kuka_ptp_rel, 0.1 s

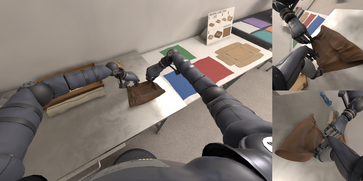R joints 50 30 -42 62 86 -83 -92, 595 -192 900, 16 5 -99, -25 97 1, 0, tips 15 39 125, 22 51 126, 4 50 126, -13 47 122, -28 49 110. L joints 71 17 -92 75 83 -42 -23, 567 -49 897, 8 3 -100, -24 97 1, 45, tips 14 -17 123, 22 -77 127, 4 -76 126, -13 -76 122, -28 -78 109. Torso joints 769. Base. Head -9 54. Camera 122 -11 1470, 58 -9 -81, -15 -99 0

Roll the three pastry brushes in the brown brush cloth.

L: PTP_REL {A1 -0.31, A2 -0.16, A3 0.57, A4 -0.91, A5 1.53, A6 -0.46, A7 -1.64}
L: GRIP(43.6)
